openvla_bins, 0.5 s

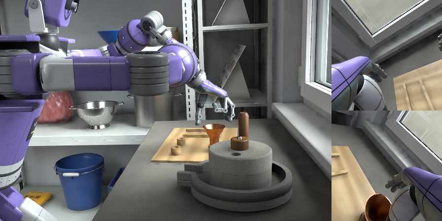R 153 28 1130, 6 98 20, 94 -12 31, 92, tips 15 -7 124, 24 101 126, 6 100 125, -10 40 66. L 62 -140 1337, 5 98 20, -100 6 -4, 92, tips 15 7 124, 21 -101 125, 4 -100 125, -12 -101 121. Base. Camera 373, -5 -98 -20

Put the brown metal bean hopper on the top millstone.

129 152 133 128 129 130 200 128 135 128 127 121 128 128 121 128 128 128 128 128 128 128 128 128 128 246 128 128 128 128 128 128 128 128 128 128 128 128 128 128 128
